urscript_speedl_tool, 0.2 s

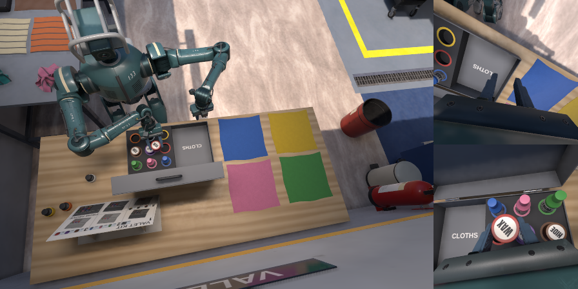R -210 1137 360, 19 81 -56, -95 0 -31, 50. L 24 1082 519, 0 100 -2, 91 1 40, 36. Base. Camera 1287, 9 94 32, 99 -10 0

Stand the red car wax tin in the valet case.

speedl(in_tool([-0.082, -0.116, 0.050, 0.03, 0.00, -0.05]), a=5) # right
rq_move(152) # right
speedl(in_tool([0.000, 0.000, 0.000, 0.00, 0.00, 0.00]), a=5) # left
rq_move(172) # left
set_base([0.000, 0.000, 0.00])
